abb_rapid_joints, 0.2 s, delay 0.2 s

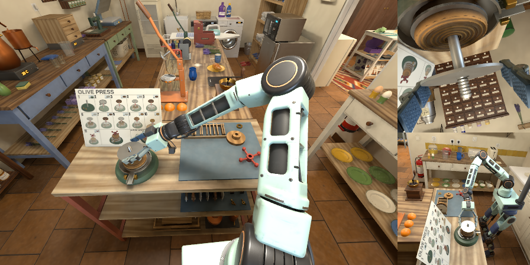R joints 25 55 56 114 57 19 49, 466 381 127, 5 87 -50, -100 6 0, 105. Torso joints 396. Base. Camera 2 128 656, 72 -6 -70, -9 -100 0
MoveAbsJ [25.0,54.6,55.6,114.0,56.9,19.1,49.1], vmax, fine, tool0;
g_MoveTo 105.3;
Set_torso [396.4];
Set_base [0.0,0.0,0.0];

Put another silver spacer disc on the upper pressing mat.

MoveAbsJ [25.2,63.9,55.4,113.1,56.4,14.5,41.9], vmax, fine, tool0;
g_MoveTo 93.9;
Set_base [-0.1,0.0,0.0];
